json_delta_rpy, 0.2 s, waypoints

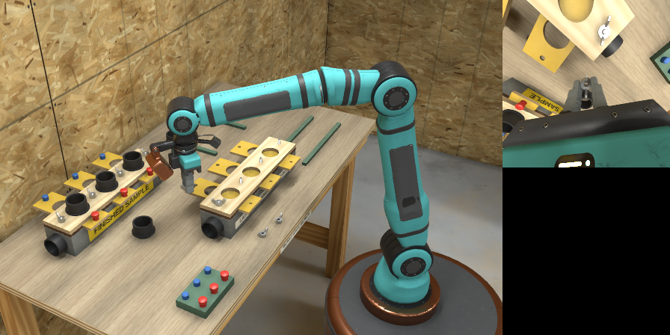R 639 343 148, 0 1 -100, -77 64 1, 18. Base. Camera -120 1549 1157, 35 -75 -56, -91 -42 -1

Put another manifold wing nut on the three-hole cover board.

{"arm": {"position": {"x": -36.6, "y": -59.1, "z": 0.5}, "rotation": {"roll": -0.2, "pitch": 0.0, "yaw": 0.0}, "grip": 0.00}, "base": {"forward": 0.2, "left": 0.1, "turn_left": 0.0}}
